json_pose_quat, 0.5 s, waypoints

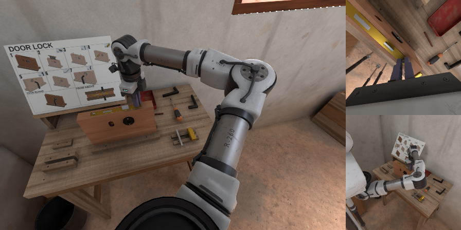R 728 99 218, 1 1 -100, 94 -34 0, 8. Base. Camera 250 -7 639, 68 -6 -73, -9 -100 0
{"arm": {"position": [0.728, 0.099, 0.218], "rotation": [0.004, -0.819, -0.573, -0.007], "gripper": 0.008}, "base": [0.000, 0.000, 0.000]}

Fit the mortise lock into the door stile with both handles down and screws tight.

{"arm": {"position": [0.728, 0.098, 0.219], "rotation": [0.001, -1.000, -0.011, -0.006], "gripper": 0.000}}
